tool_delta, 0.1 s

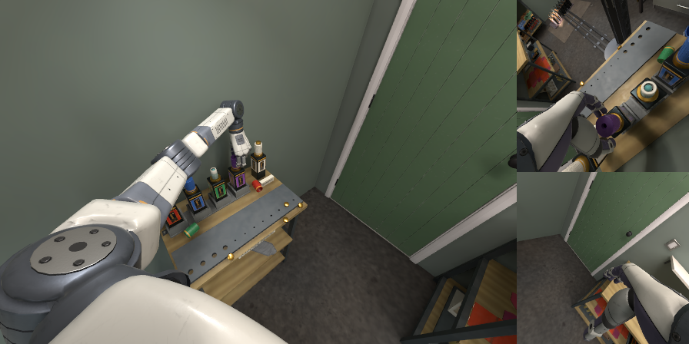R 586 374 -4, 0 100 0, 53 0 85, 96, tips 15 -12 123, 21 106 124, 4 106 125, -13 107 122, -28 104 102. L -102 536 643, -19 93 32, -47 -37 80, 49, tips 15 -15 124, 24 -79 126, 6 -78 125, -10 -41 61, -22 -40 55. Base. Head 32 44. Camera 766, 0 69 72, 100 0 0

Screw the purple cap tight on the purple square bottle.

R500500500 L501502501500521446499t500500500i500499500m500500500r500499503l501501504 B500500500
